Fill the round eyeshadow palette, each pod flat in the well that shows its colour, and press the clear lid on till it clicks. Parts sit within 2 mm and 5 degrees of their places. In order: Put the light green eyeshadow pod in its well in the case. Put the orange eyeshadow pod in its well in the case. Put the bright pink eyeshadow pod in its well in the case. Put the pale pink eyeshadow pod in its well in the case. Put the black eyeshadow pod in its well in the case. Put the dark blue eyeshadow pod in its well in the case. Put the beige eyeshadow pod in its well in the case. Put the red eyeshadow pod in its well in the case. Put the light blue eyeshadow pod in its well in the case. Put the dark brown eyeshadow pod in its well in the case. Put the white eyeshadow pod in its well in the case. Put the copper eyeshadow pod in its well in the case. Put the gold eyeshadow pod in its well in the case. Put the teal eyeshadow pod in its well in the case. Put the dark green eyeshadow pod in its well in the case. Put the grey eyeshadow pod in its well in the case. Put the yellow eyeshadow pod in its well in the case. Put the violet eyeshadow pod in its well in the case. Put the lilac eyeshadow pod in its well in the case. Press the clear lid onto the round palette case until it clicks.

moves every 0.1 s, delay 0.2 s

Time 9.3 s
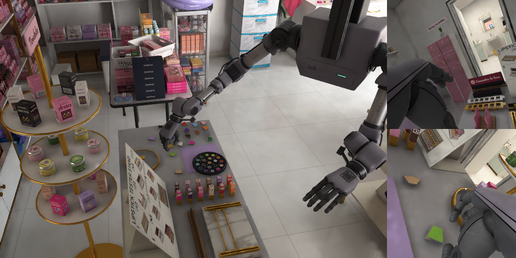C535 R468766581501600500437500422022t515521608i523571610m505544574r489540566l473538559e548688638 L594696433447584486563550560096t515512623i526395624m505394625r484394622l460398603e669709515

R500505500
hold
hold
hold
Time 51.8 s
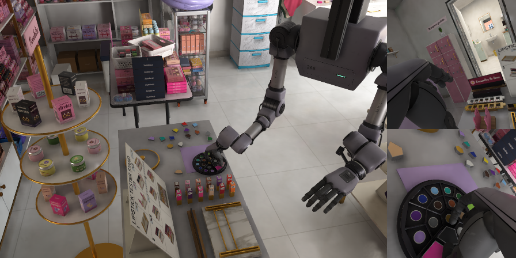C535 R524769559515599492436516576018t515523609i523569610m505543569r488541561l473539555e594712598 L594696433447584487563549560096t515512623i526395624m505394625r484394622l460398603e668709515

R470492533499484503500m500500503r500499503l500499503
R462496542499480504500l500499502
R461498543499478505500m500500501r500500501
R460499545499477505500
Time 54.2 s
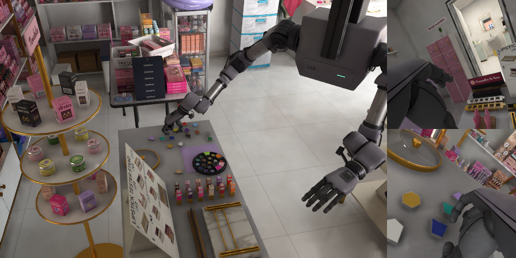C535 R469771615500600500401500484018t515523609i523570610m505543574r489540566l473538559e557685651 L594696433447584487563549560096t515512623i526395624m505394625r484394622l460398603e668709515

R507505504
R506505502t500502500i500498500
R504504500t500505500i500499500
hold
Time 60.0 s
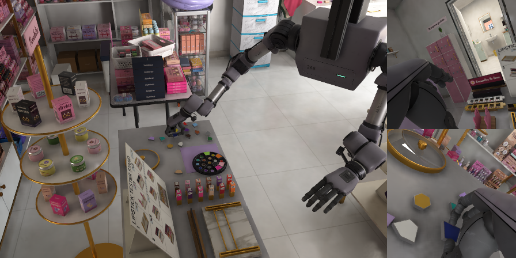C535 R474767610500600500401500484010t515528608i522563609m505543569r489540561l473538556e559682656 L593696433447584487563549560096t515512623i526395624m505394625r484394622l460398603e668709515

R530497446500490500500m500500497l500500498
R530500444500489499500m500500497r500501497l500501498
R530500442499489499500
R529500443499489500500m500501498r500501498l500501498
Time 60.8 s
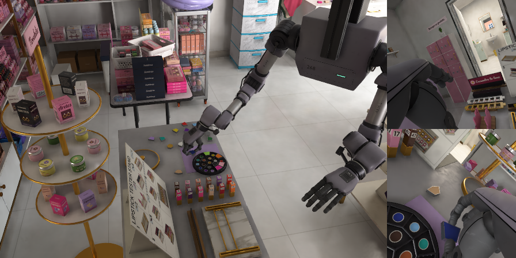C535 R499765564499600500410500456011t515528608i522563609m505544564r488542556l473539552e579704632 L594696433447584487563549560096t515512623i526395624m505394625r484394622l460398603e668709515

R512508479500496499500
R505506490500498500500
R502504495499499500500
hold
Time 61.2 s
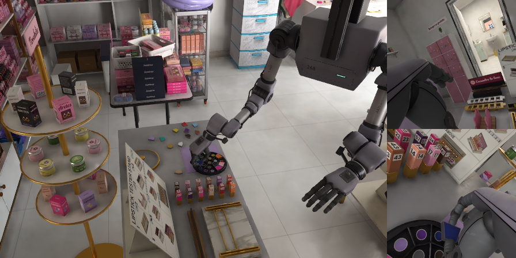C535 R506767553500600501414500450011t515528608i522563609m505545563r488543555l472540551e585709621 L594696433447584487563549560096t515512623i526395624m505394625r484394622l460398603e668709515

R500500501
hold
hold
R500507500500502501500
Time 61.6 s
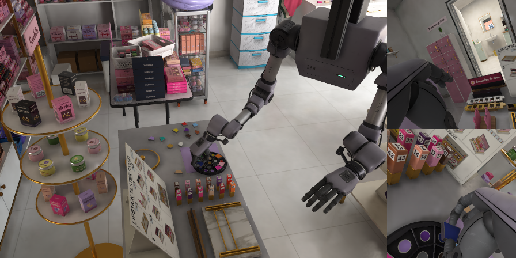C535 R506768553500600500414500449011t515528608i522563609m505545563r488543555l472540551e585709621 L594696433447584487563549560096t515512623i526395624m505394625r484394622l460398603e668709515

R500513500500503501500t501504498i499496498
R501511499t501501500i500499500
R500504499t500499500i500501500
R499501500
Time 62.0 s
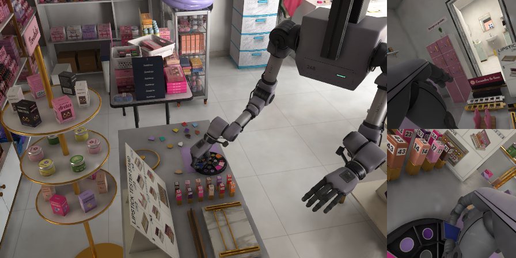C535 R506771553499600500413499452012t515527608i522563609m505545563r488543555l472540551e586709619 L594696433447584487563549560096t515512623i526395624m505394625r484394622l460398603e668709515

Rt500499500i500501500
Rt500499500i500501500
Rt500497500i500502500
Rt500498500
Rt500499500i500502500m500499503r500499503l500499502
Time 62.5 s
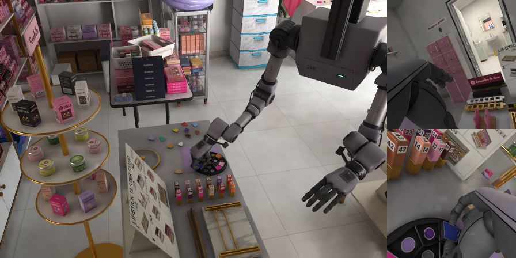C535 R506772553499600500413499452014t515526608i523565610m505545563r488543555l472540551e586709619 L594696433447584487563549560096t515512623i526395624m505394625r484394622l460398603e668709515

R500498500i500502500m500499506r500499505l500499504
R498490500500499500500t500499500i500503500m500498508r500499505l500499505
R494483500500495500500m500499507r500499505l500499505
R480483497500484500500m500500505r500499505l500499504
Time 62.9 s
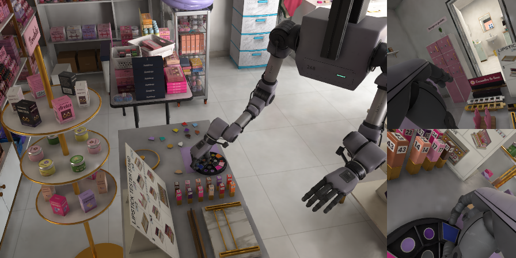C535 R506770553499600500413499451017t515524608i523568610m505544569r488542560l473539555e586709620 L594696433447584487563549560096t515512623i526395624m505394625r484394622l460398603e668709515

R467488495500473500500r500499504l500499503
R458493494500466500500m500500502r500499503
R457497494500465499500m500500501r500499502
R458502494500465499500t501500500
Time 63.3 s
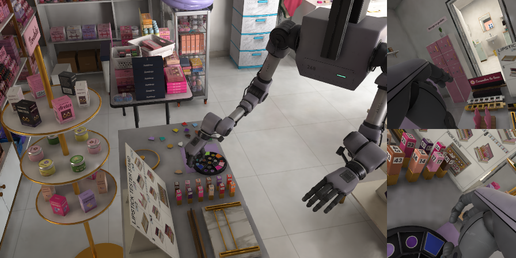C535 R496765551499600500430499429018t515523608i523569610m505544573r489541564l473537559e569705623 L594696433447584487563550560096t515512623i526395624m505394625r484394622l460398603e668709515

R461504495500469500500
R473506496500478500500
R485508498500488500500
R495508499500495500500
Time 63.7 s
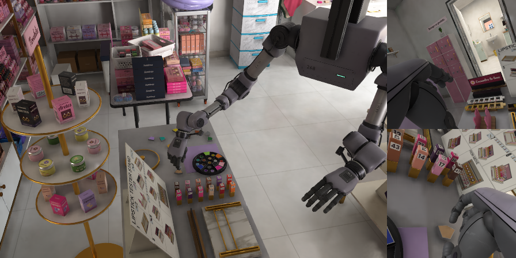C535 R479766549500600500470500405018t516523608i523569610m505543574r489540566l473537559e549698614 L594696433447584487563550560096t515512623i526395624m505394625r484394622l460398603e668709515

R499504500500498500500
hold
R500500500
hold
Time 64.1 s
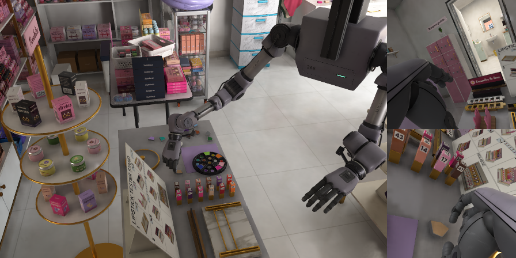C535 R477769548500600500478500402018t516523608i523569610m505543574r489540566l473537559e547697611 L594696433447584487563550560096t515512623i526395624m505394625r484394622l460398603e668709515

hold
R505506495
R509512491
R508514492
R503513496499500500500t500502500i500498500
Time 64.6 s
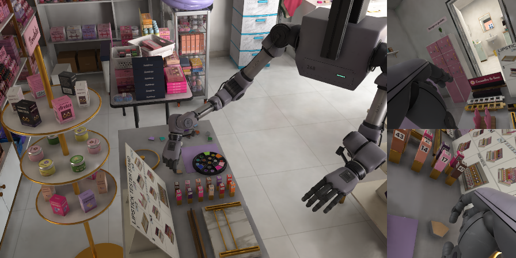C535 R478770547500600500478500403018t516523608i523569610m505543574r489540566l473537559e548698609 L593696433447584487563549560096t515512623i526395624m505394625r484394622l460398603e668709515

R500508499t500505500i500495500
R500503500
R500501500i500495500
Ri500495500
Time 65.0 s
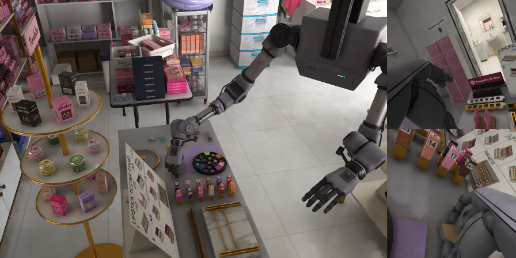C535 R480775545500600499478499403014t516526608i523566610m505543574r489540566l473537559e549698606 L594696433447584487563549560096t515512623i526395624m505394625r484394622l460398603e668709515

Rt500498499i500498499
Rt500501499i500497498m500500498r500500498l500501498
Rt501504498i500496497m500500497r500500497l500500497
Rm500500497
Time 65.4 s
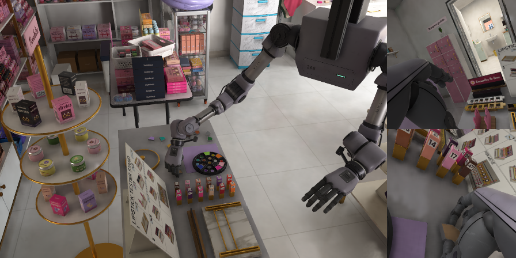C535 R479775545500600499478499403012t516526608i522563609m505544573r489540565l473538558e549698606 L594696433447584487563549560096t515512623i526395624m505394625r484394622l460398603e668709515

R500493500500501500500t501506498i500495498m500500497r500500497l500500498
R501481500500503500500t500506499m500500497r500500497l500500498
R503475500501512500500m500500497l500500498
R507478500502527500500m500500497r500500497l500500498
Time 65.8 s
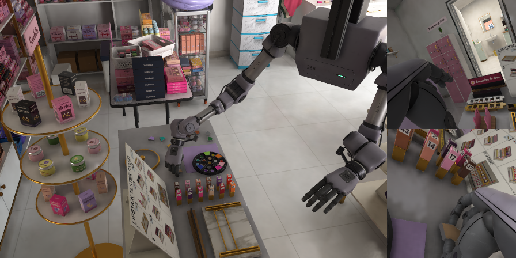C535 R480771545500600499476499403011t516527608i522563609m505544570r489540562l473538556e549699609 L594696433447584487563549560096t515512623i526395624m505394625r484394622l460398603e668709515

R511484498502538500500m500500497l500501498
R512491497501542501500i500494498m500500497r500501497l500501498
R511495497501543502500
R511498497502543502500t502505498m500500497r500501498l500501498
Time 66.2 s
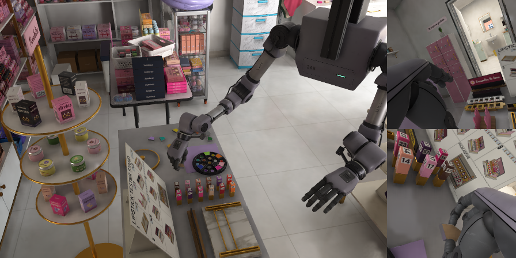C535 R483764545500600502433502425011t515527608i522563609m505544566r489540559l473538553e561704613 L594696433447584487563549560096t515512623i526395624m505394625r484394622l460398603e668709515

R512500498503543502500
R512500497502542502500
R511500497502539503500m500501499r500501499l500501499
R509500497502535503500
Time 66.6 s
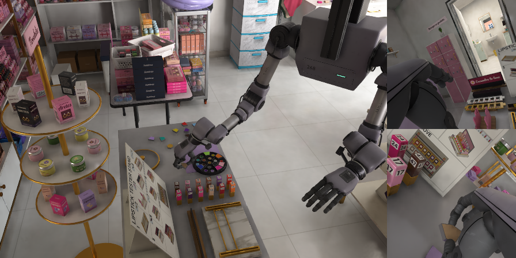C535 R488763545500600504402501479011t515527608i522562609m505544563r488541557l472539551e573709602 L594696433447584487563549560096t515512623i526395624m505394625r484394622l460398603e668709515

R507500498502524502500
R503500499502511501500
hold
hold
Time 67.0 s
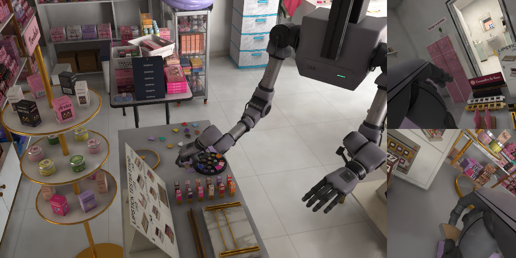C535 R491763544499600507401498515011t515527608i522562609m505545563r488542556l472540550e577709592 L594696433447584487563549560096t515512623i526395624m505394625r484394622l460398603e668709515

hold
B496502495
B487509481
B476518463
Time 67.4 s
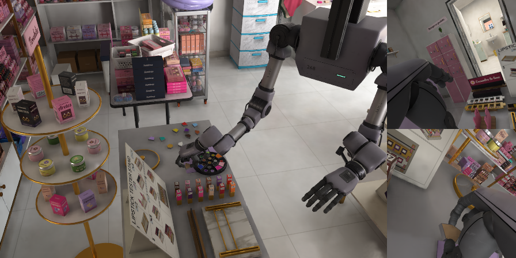C535 R491763546499600507401498516011t515527608i522562609m505545563r488542556l472540550e577709592 L593696434447584487564550559096t515512623i526395624m505394625r484394622l460398603e669709515

B468525450
B467526449
B473521459
B484512476
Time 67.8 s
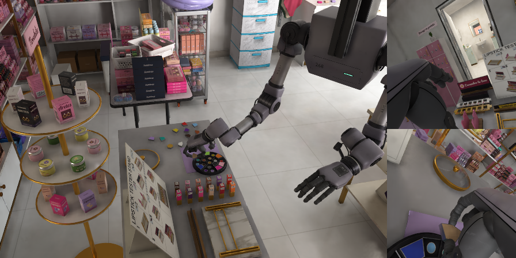C535 R506763571500600507404498529011t515527608i522562609m505545563r488542556l472540550e595709604 L591697446446584495572549550096t515512623i526395624m505394625r484394622l460398603e675709516

hold
hold
hold
hold
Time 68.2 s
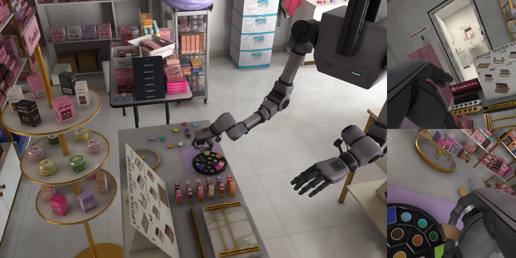C535 R508763575500600507405498532011t515527608i522562609m505545563r488542556l472540550e601709608 L590696448445584496573550548096t515512623i526395624m505394625r484394622l460398603e678709516

hold
hold
R500500500500502500500
R504500498501513501500
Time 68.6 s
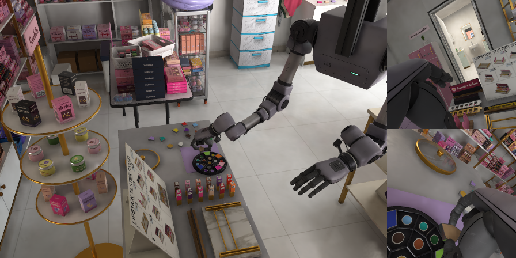C535 R508763575500600507405498532011t515527608i522562609m505545563r488542556l472540550e601709607 L590696448445584496573550548096t515512623i526395624m505394625r484394622l460398603e678709516

R507500497501526502500
R509500495501534503500
R509500495502537503500
R510500495503538503500
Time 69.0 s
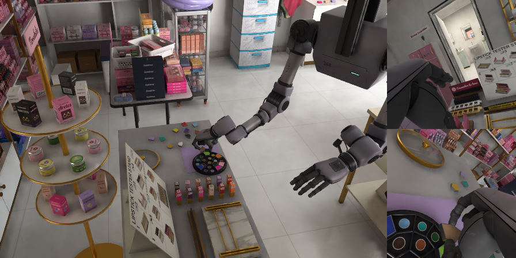C535 R511763574500600508420495560011t515527608i522562609m505545563r488542556l472540550e599708600 L590696448446584496573550548096t515512623i526395624m505394625r484394622l460398603e678709516

R510499494502538503500
R510499495502538503500
R509500495503538503500
R509502495503538504500
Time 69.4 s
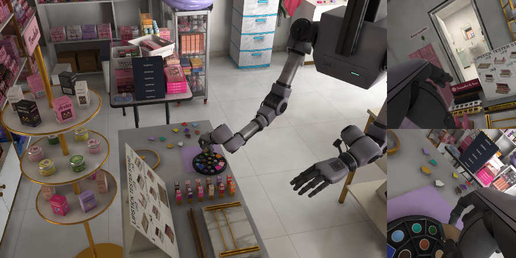C535 R515763572500599510465490593011t515527608i522562609m505545563r488542556l472540550e592702587 L590696448445584496573550548096t515512623i526395624m505394625r484394622l460398603e678709516

R509504494502536504500
R507507496501528503500
R504509498501519501500
R503507500501511500500
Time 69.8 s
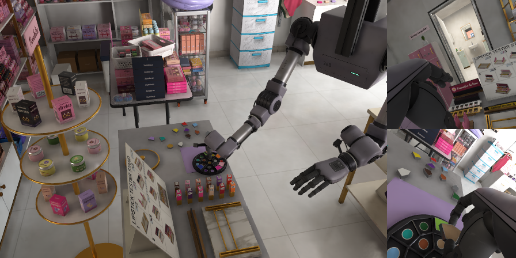C535 R519765570500599513514487598011t515527608i522562609m505545563r488542556l472540550e581693577 L590696448445584496573550548096t515512623i526395624m505394625r484394622l460398603e678709516

R501503500500505500500
R500501500500502500500
hold
hold
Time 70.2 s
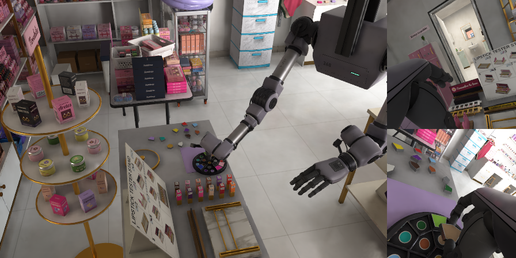C535 R519767570501599514525486596011t515527608i522562609m505545563r488542556l472540550e577689574 L590696448445584496573549548096t515512623i526395624m505394625r484394622l460398603e678709516

R501500500
R501500500
R500501499
R500506499499502500500
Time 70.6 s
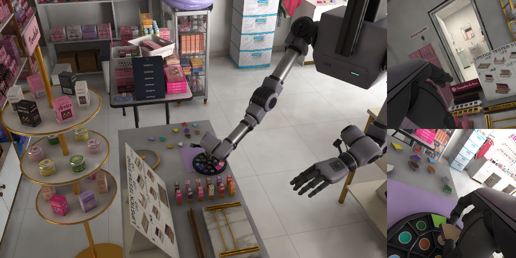C535 R519767570501599514525486596011t515527608i522562609m505545563r488542556l472540550e577689574 L590696448445584496573549548096t515512623i526395624m505394625r484394622l460398603e678709516

R501511500499504501500t501504499i500496499r500501500
R501508500t500501500i500499500r500501500
R500503499500502500500t500499500i500501500r500499500
R500501499r500499500
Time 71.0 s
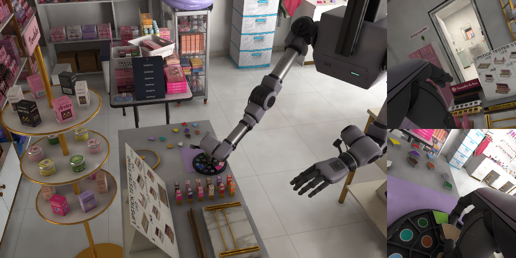C535 R520770570501599513529487595012t515527608i522563610m505545563r488543556l472540550e574685571 L590696448445584496573550548096t515512623i526395624m505394625r484394622l460398603e678709516

R499500500
Rt500499500i500501500
Rt500497500i500502500
hold
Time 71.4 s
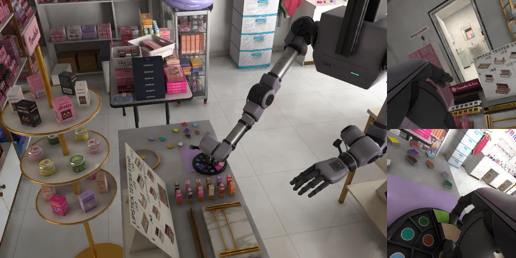C535 R520771570501599513530487595014t515526608i522564610m505545563r488542556l472540550e572682570 L590696448445584496573549548096t515512623i526395624m505394625r484394622l460398603e678709516

Ri500502500m500500501r500500501l500500501
Rt500501500i500502500m500499506r500499505l500499504
R500499501500499500500t501500500i500503500m500498507r500498507l500499505
R498491504499496500500i500503500m500498508r500499507
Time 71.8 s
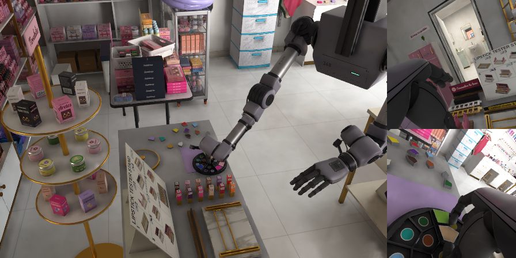C535 R520771570501599513530487595017t515523608i523567610m505544564r488542557l472540552e572682570 L590696448445584496573549548096t515512623i526395624m505394625r484394622l460398603e678709516

R497483509499493499500t500499500m500500506r500499505l500499504
R492485524499482497500m500501504r500500503l500499504
R483491539498469496500r500500502
R480496551498461496500l500499502
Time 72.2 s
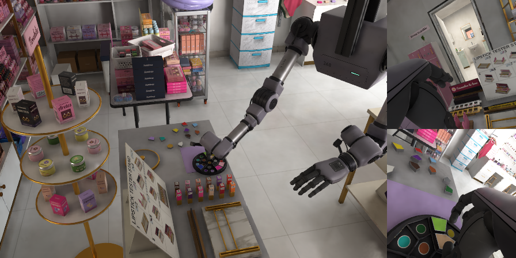C535 R518765574501599512516488598018t516523608i523569610m505543573r489540565l473538557e580694580 L590696448445584496573549548096t515512623i526395624m505394625r484394622l460398603e678709515

R479499554498459497500m500500501
R478500553497458497500
R477500553497458497500
R477500553498458498500
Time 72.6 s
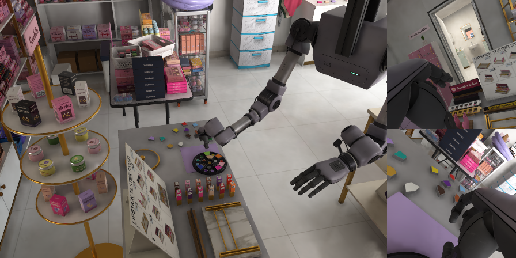C535 R509765596501600509459493591019t515523608i523570610m505543574r489540566l473537559e590706606 L590696448445584496573549548096t515512623i526395624m505394625r484394622l460398603e678709515

R477499553497457498500
R477499552497457498500
R477499551497458499500
R478499550497458499500
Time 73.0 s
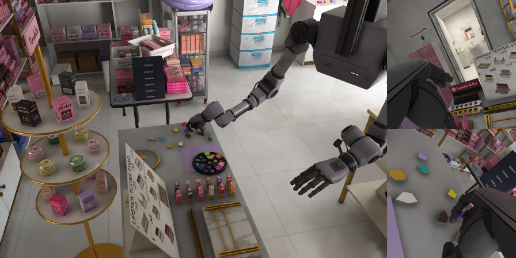C535 R499765618501600506413498550019t515523608i523570610m505543574r489540566l473537559e592703639 L590696449445584496573549548096t515512623i526395624m505394625r484394622l460398603e678709515

R478499550496459499500
R480500544496464500500
R483500536497471501500
R487502530498476501500
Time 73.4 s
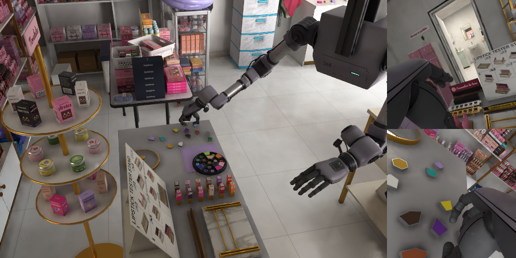C535 R490765638501600503400501494019t515523608i523570610m505543574r489540566l473537559e586687664 L590696449445584496573549548096t515512623i526395624m505394625r484394622l460398603e678709515

R488504526498480501500
R490507520499485501500
R494508511500491500500
R498506504500495500500
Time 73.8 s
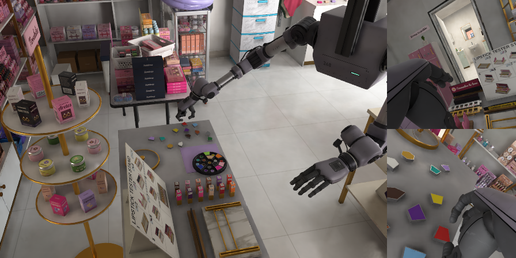C535 R485767649500600500406500465019t515523608i523570610m505543574r489540566l473537559e579680666 L590696449445584496573549548096t515512623i526395624m505394625r484394622l460398603e678709516

R499503502
hold
hold
hold
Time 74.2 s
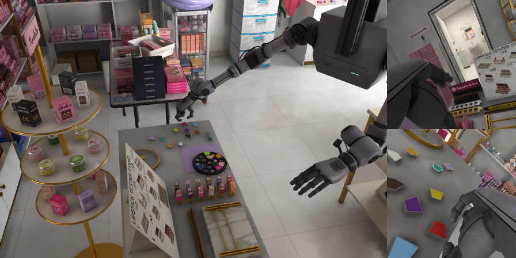C535 R484769650500600500408500461019t515523608i523570610m505543574r489540566l473537559e577681664 L590696448445584496573549548096t515512623i526395624m505394625r484394622l460398603e678709516

hold
R500506493500500499500
R499511487
R498513488
R499512495t500502500i500498500
R499508500t500505500i499495500
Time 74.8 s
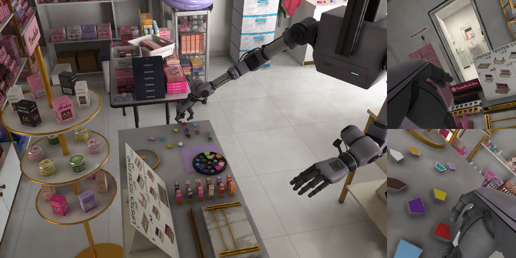C535 R484772646501600500408500461019t515523608i523570610m505543574r489540566l473537559e576684659 L590696448446584496573549548096t515512623i526395624m505394625r484394622l460398603e678709516

R500504500
Ri499495500
Ri499495500
Rt500498500i500499499
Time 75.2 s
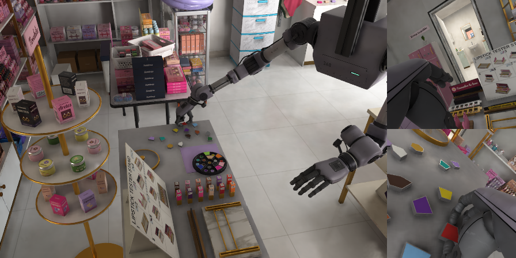C535 R484775646500600500408500461012t515527608i523565610m505543574r489540566l473537559e576685657 L590696448445584496573550548096t515512623i526395624m505394625r484394622l460398603e678709516

Rt501500499i500497498m500500498r500500499l500500499
R500498500t501504498i500496497m500500497r500500497l500500497
R501488499m500500497
R503478495500501500500t500506498i499495498m500500497r500500497
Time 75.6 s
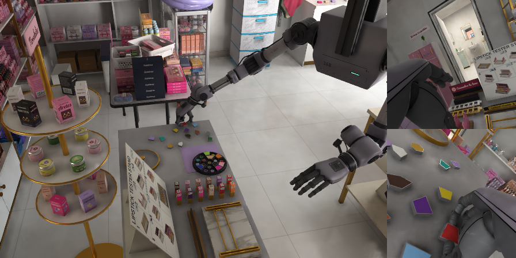C535 R484774646500600500408500461012t516526608i522563609m505544573r489540565l473537558e576685657 L590696448445584496573549548096t515512623i526395624m505394625r484394622l460398603e678709516

R511477482500503500500m500500497r500500497l500500498
R520482467500504500500m500500497l500500498
R528490454499506500500t501505499i500494498m500500497r500500497l500500498
R531497448499507500500m500500497r500501497l500500498
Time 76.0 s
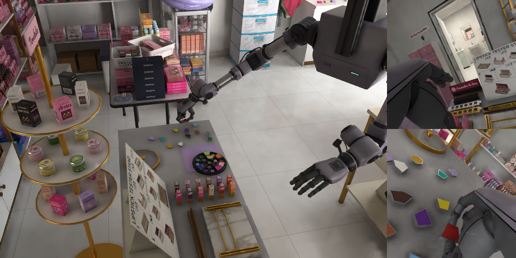C535 R488765639500600501407501464011t515528607i522563609m505544569r489540561l473537555e582682666 L590696449445584496573549548096t515512623i526395624m505394625r484394622l460398603e678709515

R532500446499507500500
R532500445499508500500m500500497r500501498l500501498
R531500447500508500500
R531500446500507500500m500501497r500501498l500501498
